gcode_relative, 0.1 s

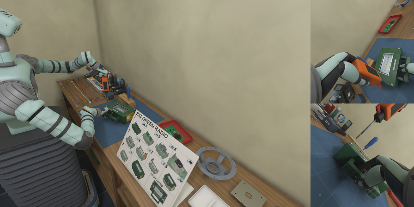R 445 24 45, 40 13 -91, 85 30 42, 14, tips 13 26 104, 18 52 105, 3 53 105. L 476 124 277, -3 -2 -100, -98 21 3, 37, tips 5 -16 106, 23 -66 109, 0 -66 112. Base. Camera 198 -950 738, 48 71 -51, 84 -54 4

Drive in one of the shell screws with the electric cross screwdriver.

T1 G91 G1 X0.0 Y0.0 Z0.0 A0.0 B0.0 C0.0 S0.0
T2 G91 G1 X-4.4 Y-1.5 Z-1.0 A0.0 B0.0 C-1.0 S22.6
